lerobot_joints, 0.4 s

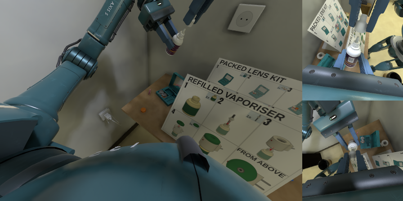R joints 104 14 -55 82 94 -101 -162, 462 20 446, 22 41 -88, 84 -55 -5, 20. L joints 81 23 -41 76 -70 103 -52, 482 59 376, -22 -70 -68, -93 37 -8, 35. Torso joints 381. Base. Head 17 49. Camera 104 23 506, 63 19 -75, 29 -96 0
{"right_j1.pos": 103.7, "right_j2.pos": 13.9, "right_j3.pos": -55.3, "right_j4.pos": 82.5, "right_j5.pos": 93.9, "right_j6.pos": -101.5, "right_j7.pos": -162.5, "right_grip.pos": 18, "left_j1.pos": 81.1, "left_j2.pos": 23.3, "left_j3.pos": -40.6, "left_j4.pos": 76.3, "left_j5.pos": -70.1, "left_j6.pos": 103.4, "left_j7.pos": -52.0, "left_grip.pos": 32, "t1.pos": 381.4, "forward.pos": 0.0, "left.pos": 0.0, "turn_left.pos": 0.0, "pan.pos": 17.0, "tilt.pos": 48.9}

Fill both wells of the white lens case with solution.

{"right_j1.pos": 104.6, "right_j2.pos": 14.0, "right_j3.pos": -54.7, "right_j4.pos": 81.8, "right_j5.pos": 94.6, "right_j6.pos": -102.4, "right_j7.pos": -162.7, "right_grip.pos": 16, "left_j1.pos": 73.2, "left_j2.pos": 30.0, "left_j3.pos": -40.0, "left_j4.pos": 85.7, "left_j5.pos": -70.3, "left_j6.pos": 98.1, "left_j7.pos": -43.1, "left_grip.pos": 30, "t1.pos": 381.4, "forward.pos": -0.2, "left.pos": 0.1, "turn_left.pos": 0.0, "pan.pos": 17.0, "tilt.pos": 48.9}
